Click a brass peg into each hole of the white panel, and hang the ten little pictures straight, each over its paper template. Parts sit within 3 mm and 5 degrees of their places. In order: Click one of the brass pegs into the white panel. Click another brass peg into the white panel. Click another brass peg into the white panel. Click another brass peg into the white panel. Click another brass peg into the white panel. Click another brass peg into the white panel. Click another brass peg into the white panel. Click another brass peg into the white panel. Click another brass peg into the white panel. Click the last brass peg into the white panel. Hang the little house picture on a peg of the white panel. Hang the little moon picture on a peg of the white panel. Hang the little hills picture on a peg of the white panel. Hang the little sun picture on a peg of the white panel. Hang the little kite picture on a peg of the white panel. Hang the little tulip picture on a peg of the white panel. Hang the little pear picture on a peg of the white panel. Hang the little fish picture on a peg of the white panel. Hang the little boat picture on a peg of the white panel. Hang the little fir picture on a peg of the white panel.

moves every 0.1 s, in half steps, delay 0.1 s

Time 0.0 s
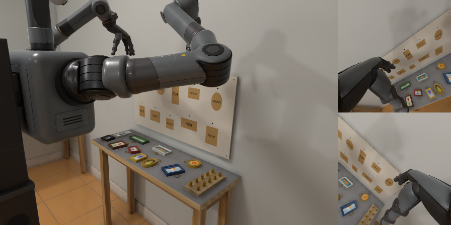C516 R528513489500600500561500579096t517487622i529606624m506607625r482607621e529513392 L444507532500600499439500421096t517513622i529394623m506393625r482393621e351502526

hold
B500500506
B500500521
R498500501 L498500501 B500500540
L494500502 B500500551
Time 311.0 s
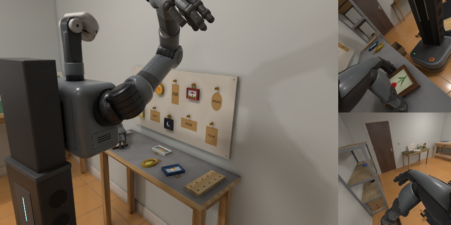C516 R518488390570571506508500400096t517490623i529604624m506604624r487540566e501508478 L424649579501600500439500580087t517505624i528402625m506400624r487460566e354561553

Lt500495500i500504500m500505500
hold
Lt500495500i500504500m500505500
Lt500495500i500503500m500506501
Lt500495500i500504500
Lt500495500m500506500
Lt500495500i500504500m500505500
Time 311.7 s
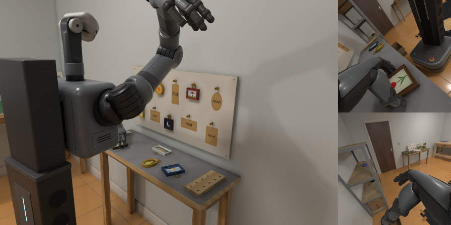C516 R518488390570571506508500400096t517490623i529604624m506604624r487540566e501508478 L425649579501600500439501580076t517498624i528407625m506405625r487460566e354561553

Lt500501500i500499500m500505500
Lt500501500m500505500
hold
Lt500492500i500503500m500502500
Lt501482500i499508500m500506500r500500498
Lt501473498i499512500m500511499r500500497
Lm500512499
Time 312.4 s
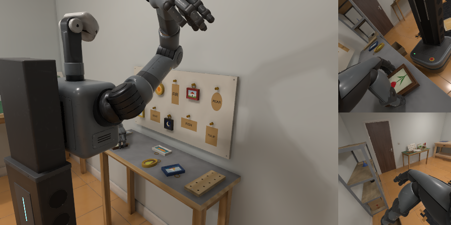C516 R518488390570571506508500400096t517490623i529604624m506604624r487540566e501508478 L425649579501600500439500580071t517495624i528408625m506408624r487460565e354561553

L500496500t502475498i499513500m500514499r500500497
L500478500r500500497
L502462499502500499500
L506458495505498496500r500500497
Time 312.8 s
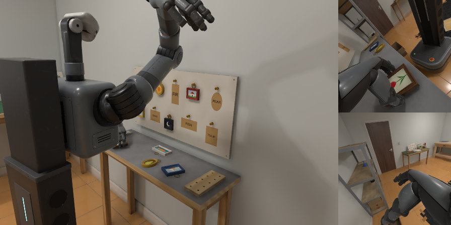C516 R518488391570571506508500400096t517490623i529604624m506604624r487540566e501508478 L424646579501600500439500580070t516495624i528409625m506409624r487460561e353560552

L512464489510498490500
L521474485517498483500
L529482479522498476500r500499498
L534484475523498474500
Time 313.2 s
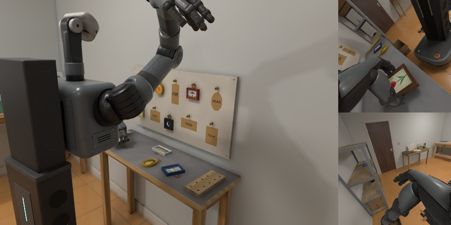C516 R519488390570571506508500400096t517490623i529604624m506604624r487540566e501508478 L428640577510599511438498578070t516495624i528409625m506409624r487460559e347555551

L539482472523498474500
L544482468526498474500r500499499e471488484
L551482465526498474500e482492489
L561482461524498472500
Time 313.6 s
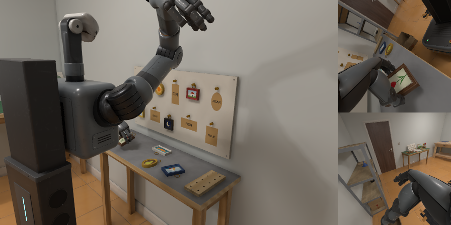C516 R518488390570571506508500400096t517490623i529604624m506604624r487540566e501509478 L438636571529591529436496577070t516495624i528409625m506409624r487458557e340552547

L568482458524498472500
L573482454524498472500
L581478451524498472500
L584478449523498474500
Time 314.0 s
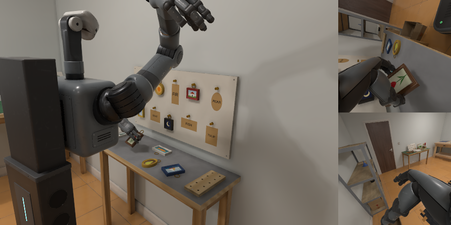C516 R518488390570571506508500400096t517490623i529604624m506604624r487540566e502508478 L454631562546577545434496575070t516495624i528409625m506409624r487458557e339554546

L587476449521498475500
L589478450520500476500
L591478448518500477500
L589478450517500480500
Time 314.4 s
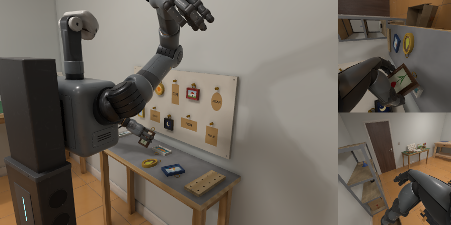C516 R518488390570571506508500400096t517490623i529604624m506604624r487540566e502508478 L473626552558559556432497573070t516495624i528409625m506409624r487458557e350556551

L588478451516500481500
L589480452516498481500
L589480452516498481500e596518509
L589480452515500484500e596520502
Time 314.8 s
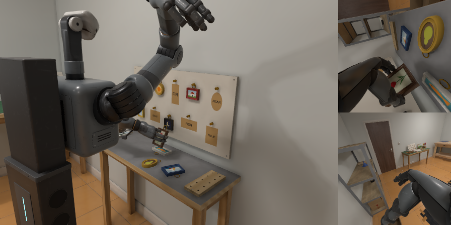C516 R518488390570571506508500400096t517490623i529604624m506604624r487540566e502508478 L493621541565543563431498572070t516495624i528409625m506409624r487458557e370556557

L590478454515500484500e591526493
L590478454514500482500e588528485
L590480454513500483500e588530478
L591480456513500483500e588530471
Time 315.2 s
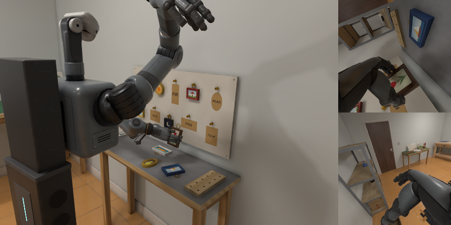C516 R519488390570571506508500400096t517490623i529604624m506604624r487540566e501508478 L513616530569527567431499572070t516495624i528409625m506409624r487458557e391561555

L593480454513500483500e586528465
L594480456514500485500e581528458
L594480459512500486500e581526451
L591482466512500486500e577520446
